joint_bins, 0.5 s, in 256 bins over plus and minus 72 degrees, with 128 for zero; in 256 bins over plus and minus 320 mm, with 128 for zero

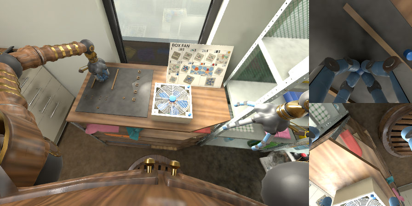R joints -69 -55 90 144 73 -109 -75, 366 -419 213, 9 15 -99, -25 96 12, 195, tips 0 -110 179, 109 0 179, 0 109 179, -109 0 179. L joints 53 82 -114 72 90 -64 -71, 738 479 29, 0 0 -100, 3 100 0, 11, tips 0 15 177, 15 0 178, 0 -16 177, -16 1 177. Torso joints 413. Base. Head 6 60. Camera 101 7 820, 49 5 -87, 10 -100 0

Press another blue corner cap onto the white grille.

128 128 128 128 128 128 128 255 128 128 128 128 128 128 128 128 128 128 128 128 129 133 130 141 127 125 139 0 128 128 128 128 128 128 128 128 128 128 128 128 128 128 128 128 128 128
